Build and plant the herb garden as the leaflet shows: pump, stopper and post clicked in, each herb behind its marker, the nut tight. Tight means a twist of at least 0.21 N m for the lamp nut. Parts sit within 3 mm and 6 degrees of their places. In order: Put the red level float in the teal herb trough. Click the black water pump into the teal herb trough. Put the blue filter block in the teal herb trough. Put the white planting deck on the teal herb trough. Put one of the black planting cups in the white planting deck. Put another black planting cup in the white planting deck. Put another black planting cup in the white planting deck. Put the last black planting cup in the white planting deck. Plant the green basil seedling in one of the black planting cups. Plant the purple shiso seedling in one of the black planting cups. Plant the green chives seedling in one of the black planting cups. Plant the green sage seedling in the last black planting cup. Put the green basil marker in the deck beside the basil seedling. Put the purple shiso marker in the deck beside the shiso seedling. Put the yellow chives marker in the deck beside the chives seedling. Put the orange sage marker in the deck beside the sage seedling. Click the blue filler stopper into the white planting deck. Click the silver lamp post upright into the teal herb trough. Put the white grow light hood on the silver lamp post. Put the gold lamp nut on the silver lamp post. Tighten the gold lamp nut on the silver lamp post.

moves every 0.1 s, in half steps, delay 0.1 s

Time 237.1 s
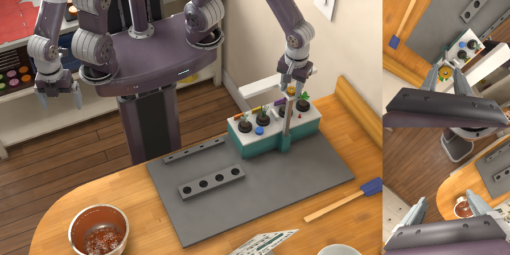C550 R392793513499600499600501496094e417692561 L567806532499600501413498549038e529704567

L498498501501392498500
L498500501499416498500
L499500502499460498500
L499500502500490500500
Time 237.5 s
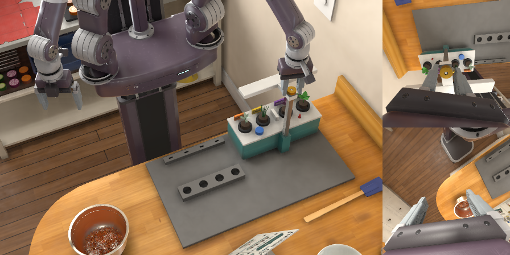C550 R392793513499600499600501496094e417692561 L567806532499600501401499484038e529704567

hold
hold
hold
L500498500500500500462
hold
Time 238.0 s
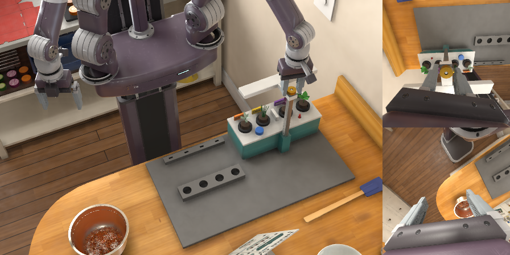C550 R392793513499600499600501496094e417692561 L567806532499600501401499483038e529704567

hold
hold
L498498501500524500500
L498498501500568500500
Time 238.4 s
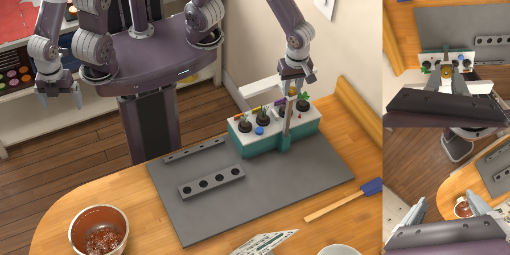C550 R392793513499600499600501496094e417692561 L567806532499600501401499485028e529704567

L498498501498598501500
L498498501499606502500
L498498501499606502500
L496498501499608502500
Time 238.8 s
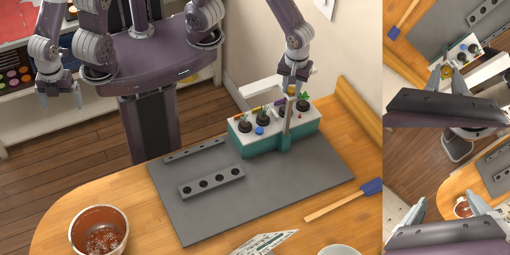C550 R392793513499600499600501496094e417692561 L568806532500600501415499553028e529704567

L496498501499608504500
L496498501499608504500
L496498501499606504500
L496498501501606502500
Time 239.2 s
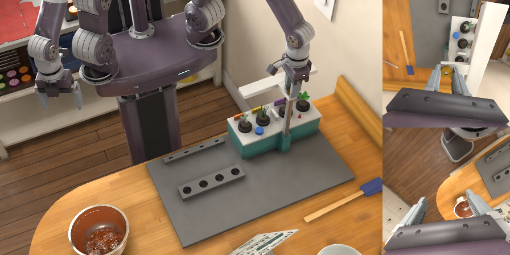C550 R392793513499600499600501496094e417692561 L568806531500600500479500598028e529704567

L497498503501608502500
L497498503501608502500
L497498503501608504500
L495498503501608504500
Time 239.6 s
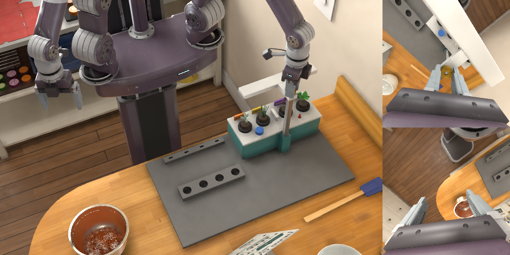C550 R392793513499600499600501496094e417692561 L568806531500600500556500583028e529704567

L497498503499608502500
L497498503499608502500
L497498505499608502500
L497498505499608502500
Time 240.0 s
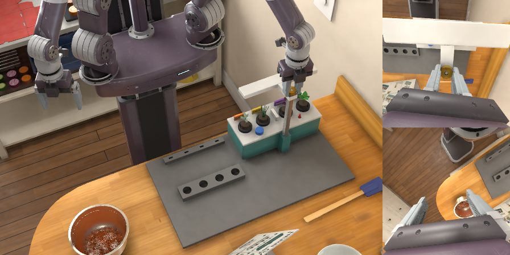C550 R392793513499600499600501496094e417692561 L568806531499600501599501517028e529704567

L497498505499608504500
L497498505501608504500
L497498505501608504500
L499498504501606504500
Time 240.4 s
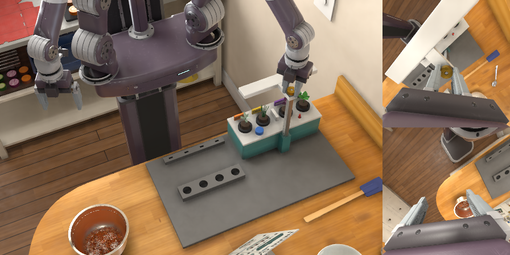C550 R392793513499600499600501496094e417692561 L567806531499600501580501440028e529704567

L499498504501606504500
L499498504501608502500
L499498504501608502500
L499498504501608502500
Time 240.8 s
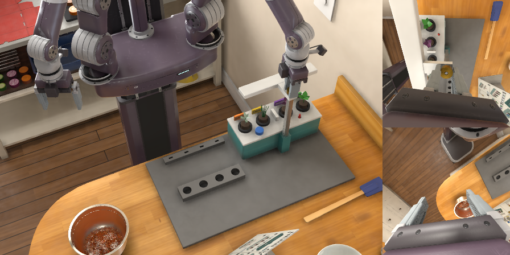C550 R392793513499600499600501496094e417692561 L567807531500600501513501401028e529704567

L499498502501584502500
L499498502501542502500
hold
hold
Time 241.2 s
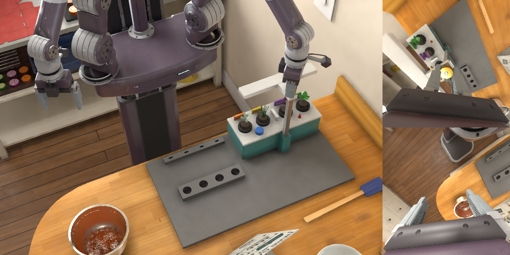C550 R392793513499600499600501496094e417692561 L567807532499600501465501406028e529704567

hold
L501498502501500502510
hold
hold
L498498501
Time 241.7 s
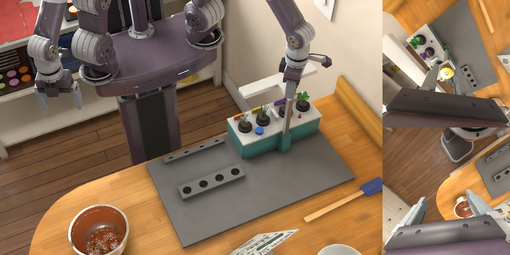C550 R392793513499600499600501496094e417692561 L568806532499600501465501406038e529704567

L498498501500474500500
L498498501501432498500
L499498502501404498500
L499498502499394498500
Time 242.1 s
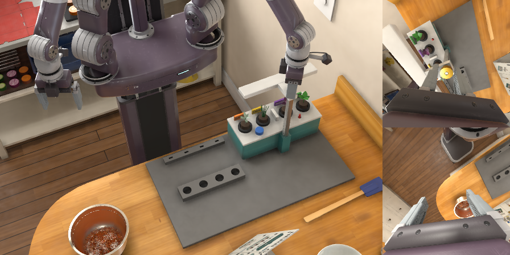C550 R392793513499600499600501496094e417692561 L567806532499600501487501401038e529704567

L498498501499392498500
L498500501501392498500
L500500500502392499500
L500498500500392500500
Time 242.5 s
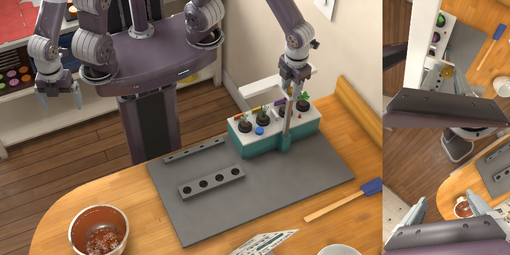C550 R392793513499600499600501496094e417692561 L567806532499600501562501422038e529704567

L500498500499392498500
L499498502501394498500
L498498501501394498500
L498498501499392498500
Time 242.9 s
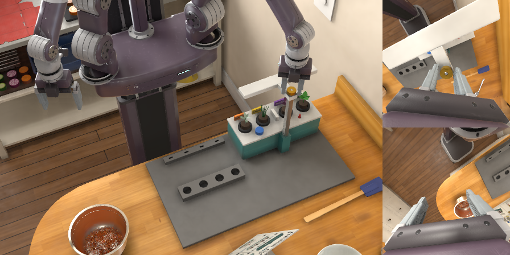C550 R392793513499600499600501496094e417692561 L567806532499600501600501491038e529704567

L500500500499392498500
L501500502500392500500
L499498502500392500500
L498498501501392498500
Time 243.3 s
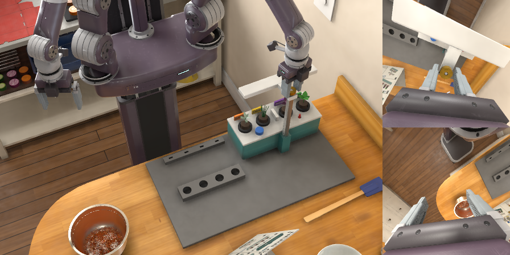C550 R392793513499600499600501496094e417692561 L567806532500600501576500565038e529704567

L498498501501394498500
L500500500499394498500
L501500502499392498500
L499498502499392498500
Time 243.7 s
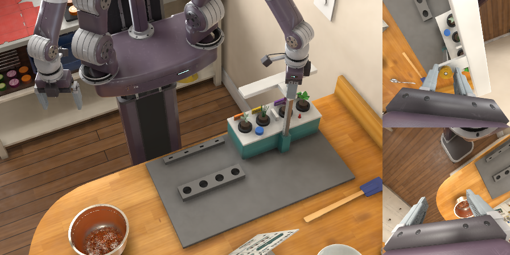C550 R392793513499600499600501496094e417692561 L567806532500600501506499600038e528704567

L498498501499392498500
L498498501499392498500
L498498501500392500500
L500498500499394498500
